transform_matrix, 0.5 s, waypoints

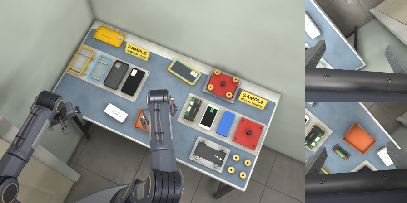R 300 -386 258, 0 0 -100, 0 100 0, 110. L 442 -53 264, 0 0 -100, 0 100 0, 110. Base. Camera -80 -212 1603, 32 -13 -94, -42 -91 -2
right matrix: -1.000 0.000 -0.002 0.300 0.000 1.000 0.001 -0.386 0.002 0.001 -1.000 0.258; gripper: 0.110
left matrix: -1.000 0.000 -0.001 0.442 0.000 1.000 0.001 -0.053 0.001 0.001 -1.000 0.264; gripper: 0.110
base: 0.000 0.000 0.000

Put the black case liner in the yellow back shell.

right matrix: -1.000 0.000 -0.001 0.301 0.000 1.000 0.001 -0.386 0.001 0.001 -1.000 0.258
left matrix: -1.000 0.000 0.000 0.443 0.000 1.000 0.001 -0.054 0.000 0.001 -1.000 0.264
base: 0.033 -0.025 -0.178
